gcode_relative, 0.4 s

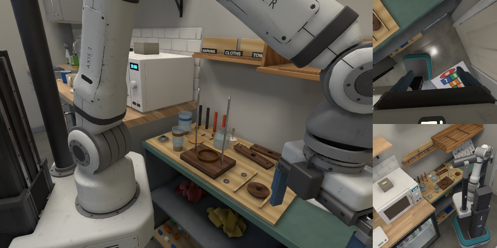R 367 -314 265, 0 0 -100, 1 -100 0, 110. Base. Camera 128 -463 520, 28 88 -40, 96 -29 4

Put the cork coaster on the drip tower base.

G91 G1 X-1.0 Y-0.9 Z0.1 A0.0 B0.0 C-0.5 S110.0
M100 (base) 32.8 0.1 9.4
